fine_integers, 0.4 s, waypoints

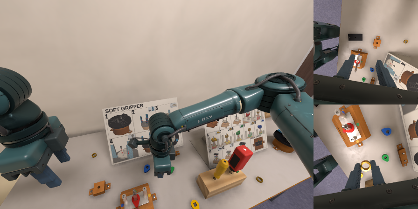R 336 -54 174, 1 0 -100, 100 -4 1, 24. L 301 202 310, 1 0 -100, 99 16 1, 50. Base. Head -8 32. Camera 118 -12 590, 84 -12 -53, -14 -99 0
33620,-5407,17422,22641,21701,77,2365,30111,20216,31014,20378,23841,40,5012,0,0,0,-1392,5572

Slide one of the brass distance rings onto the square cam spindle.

30602,4294,15079,20310,23950,156,1573,30135,20190,30953,20372,23835,31,5012,2,1,0,-1392,5596
